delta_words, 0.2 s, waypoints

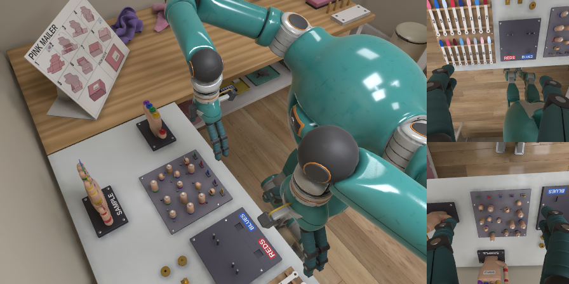R -12 660 543, 0 100 1, 54 1 -84, 126, tips 0 -75 146, 12 74 147, -12 74 147. L 144 549 229, 0 100 0, -44 0 90, 126, tips 0 75 145, 12 -74 147, -12 -74 147. Base. Camera 851, 1 79 62, 100 -1 0

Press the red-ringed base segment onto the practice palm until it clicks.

R down 40 away 1 tipaway 0 L right 0 B500500500
